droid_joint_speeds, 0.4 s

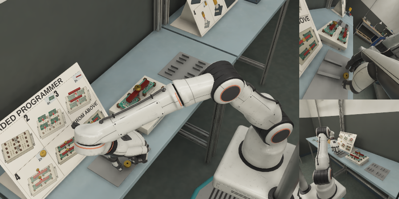R joints -48 34 75 -63 135 109, 457 334 37, -1 -1 -100, -36 -93 1, 43, tips 21 35 177, 34 99 178, 9 99 178, -14 57 94, -30 55 84. Torso joints 396. Base. Camera 20 961 1121, 34 -61 -71, -88 -48 0

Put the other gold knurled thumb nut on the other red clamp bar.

[0.00, 0.01, 0.02, 0.05, -0.06, 0.05, 0.69, 0.000, 0.000, 0.000, 0.000, 0.000, 0.000, 0.000, 0.000, 0.000, 0.000, 0.000, 0.000, 0.000, 0.000, 0.000, 0.000, 0.000, 0.000, 0.000]
